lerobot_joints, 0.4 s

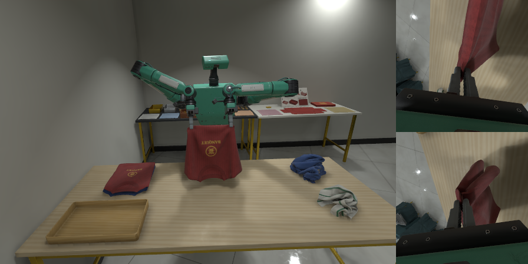R joints 142 39 -129 125 -85 61 168, 527 -177 398, 42 1 -91, -91 0 -42, 5. L joints 109 28 -91 119 83 -90 1, 523 54 399, 43 1 -90, -90 0 -43, 7. Torso joints 709. Base. Camera 1690 -150 797, -94 1 -35, 2 100 -3
{"right_j1.pos": 141.8, "right_j2.pos": 39.0, "right_j3.pos": -129.4, "right_j4.pos": 125.4, "right_j5.pos": -84.8, "right_j6.pos": 60.6, "right_j7.pos": 168.1, "right_grip.pos": 4, "left_j1.pos": 109.3, "left_j2.pos": 28.5, "left_j3.pos": -90.8, "left_j4.pos": 118.9, "left_j5.pos": 83.2, "left_j6.pos": -89.9, "left_j7.pos": 0.6, "left_grip.pos": 7, "t1.pos": 708.6, "forward.pos": 0.0, "left.pos": 0.0, "turn_left.pos": 0.0}

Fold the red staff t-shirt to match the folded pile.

{"right_j1.pos": 141.6, "right_j2.pos": 38.8, "right_j3.pos": -129.3, "right_j4.pos": 125.0, "right_j5.pos": -84.8, "right_j6.pos": 60.6, "right_j7.pos": 168.0, "right_grip.pos": 0, "left_j1.pos": 109.2, "left_j2.pos": 28.6, "left_j3.pos": -90.8, "left_j4.pos": 118.7, "left_j5.pos": 83.0, "left_j6.pos": -89.8, "left_j7.pos": 0.1, "left_grip.pos": 5, "t1.pos": 708.6, "forward.pos": -2.6, "left.pos": -1.1, "turn_left.pos": 0.0}
